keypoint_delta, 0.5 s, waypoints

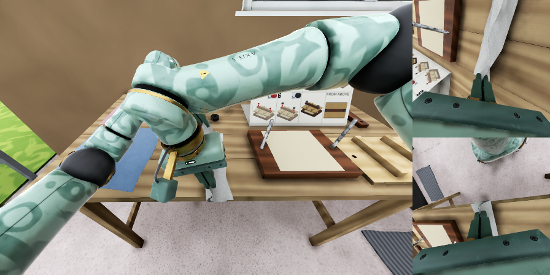R 8 282 167, 32 95 0, -95 32 0, 2. L -3 282 392, 54 84 0, -84 54 -1, 2. Base. Head -3 41. Camera 360, 0 66 75, 100 0 0

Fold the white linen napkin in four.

R441540500527484499538486499 L450539500524487500514489500 B500500500
